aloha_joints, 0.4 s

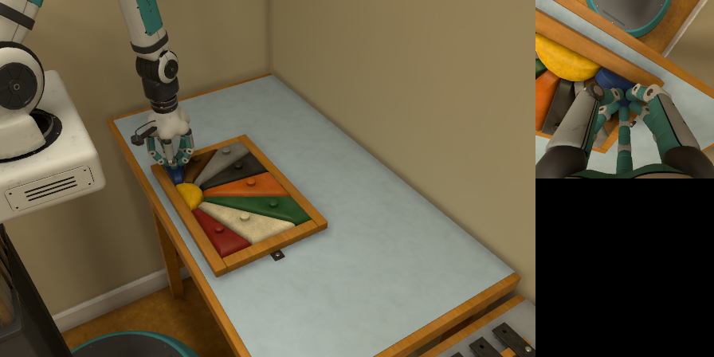R joints -29 36 136 0 9 -35, 355 166 56, 0 0 -100, 42 91 0, 14, tips 0 -17 146, 16 -5 145, 8 12 145, -8 11 145, -14 -5 146. Torso joints 830. Base. Camera 113 -744 763, 37 67 -65, 87 -49 -2
[-0.512, 0.621, 2.369, -0.007, 0.152, -0.614, 0.09, 0.000, -0.017, 0.146, 0.016, -0.005, 0.145, 0.008, 0.012, 0.145, -0.008, 0.011, 0.145, -0.014, -0.005, 0.146, 0.830, 0.000, 0.000, 0.000]

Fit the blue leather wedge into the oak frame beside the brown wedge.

[-0.514, 0.648, 2.361, -0.011, 0.133, -0.609, 0.06, 0.000, 0.005, 0.132, -0.013, 0.004, 0.124, -0.009, -0.012, 0.122, 0.009, -0.017, 0.120, 0.017, 0.005, 0.121, 0.830, 0.000, 0.000, 0.000]
